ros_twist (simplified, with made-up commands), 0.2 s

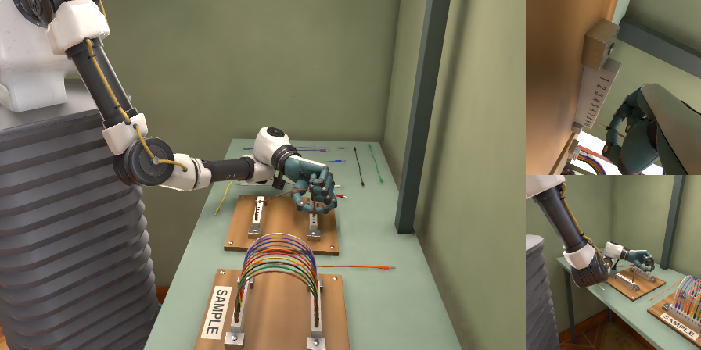R 289 -566 54, -73 -62 -30, 65 -76 0, 0, tips 18 38 107, 19 52 108, 7 45 63, -10 43 56, -22 42 51. Base. Camera -320 -1043 513, 63 65 -44, 72 -70 -1

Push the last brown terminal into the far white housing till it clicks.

twist: {linear: {x: -0.004, y: -0.003, z: -0.017}, angular: {x: 0.00, y: 0.00, z: 0.00}}
gripper: {position: 0.000}
thumb: {thumb_x: 0.000, thumb_y: 0.000, thumb_z: 0.000}
index: {index_x: 0.000, index_y: 0.000, index_z: 0.000}
middle: {middle_x: 0.000, middle_y: 0.000, middle_z: 0.000}
ring: {ring_x: 0.000, ring_y: 0.000, ring_z: 0.000}
little: {little_x: 0.000, little_y: 0.000, little_z: 0.000}
cmd_vel: {linear: {x: 0.000, y: 0.000}, angular: {z: 0.00}}
